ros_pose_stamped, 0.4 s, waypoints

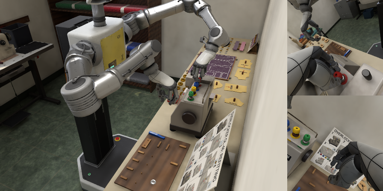R 496 -182 291, 0 0 -100, 100 1 0, 24, tips 15 31 134, 26 71 136, 6 71 135, -11 43 71. L 567 99 270, 0 0 -100, 34 94 0, 13, tips 16 -35 134, 26 -65 135, 6 -64 135, -11 -44 63. Base. Camera 805 -996 894, -38 74 -55, 90 44 -4
right_pose: {position: {x: 0.4959, y: -0.1818, z: 0.2911}, orientation: {x: 0.705, y: 0.709, z: -0.001, w: 0.000}}
right_gripper: {position: 0.0242}
right_thumb: {thumb_x: 0.0153, thumb_y: 0.0307, thumb_z: 0.1341}
right_index: {index_x: 0.0260, index_y: 0.0709, index_z: 0.1355}
right_middle: {middle_x: 0.0063, middle_y: 0.0713, middle_z: 0.1352}
right_ring: {ring_x: -0.0106, ring_y: 0.0435, ring_z: 0.0715}
left_pose: {position: {x: 0.5671, y: 0.0992, z: 0.2702}, orientation: {x: 0.174, y: 0.985, z: 0.001, w: 0.002}}
left_gripper: {position: 0.0131}
left_thumb: {thumb_x: 0.0160, thumb_y: -0.0353, thumb_z: 0.1342}
left_index: {index_x: 0.0261, index_y: -0.0651, index_z: 0.1354}
left_middle: {middle_x: 0.0065, middle_y: -0.0642, middle_z: 0.1347}
left_ring: {ring_x: -0.0106, ring_y: -0.0442, ring_z: 0.0632}
base: {forward: 0.0000, left: 0.0000, turn_left: 0.000}

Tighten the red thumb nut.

right_pose: {position: {x: 0.4957, y: -0.1825, z: 0.2910}, orientation: {x: 0.705, y: 0.709, z: -0.001, w: 0.000}}
right_gripper: {position: 0.0239}
right_thumb: {thumb_x: 0.0148, thumb_y: 0.0303, thumb_z: 0.1338}
right_index: {index_x: 0.0259, index_y: 0.0713, index_z: 0.1354}
right_middle: {middle_x: 0.0063, middle_y: 0.0712, middle_z: 0.1352}
right_ring: {ring_x: -0.0106, ring_y: 0.0432, ring_z: 0.0708}
left_pose: {position: {x: 0.5665, y: 0.0973, z: 0.2703}, orientation: {x: 0.578, y: 0.816, z: 0.001, w: 0.000}}
left_gripper: {position: 0.0000}
left_thumb: {thumb_x: 0.0178, thumb_y: -0.0548, thumb_z: 0.1276}
left_index: {index_x: 0.0241, index_y: -0.0543, index_z: 0.1315}
left_middle: {middle_x: 0.0064, middle_y: -0.0569, middle_z: 0.1316}
left_ring: {ring_x: -0.0106, ring_y: -0.0450, ring_z: 0.0613}
base: {forward: 0.0000, left: -0.0001, turn_left: 0.000}
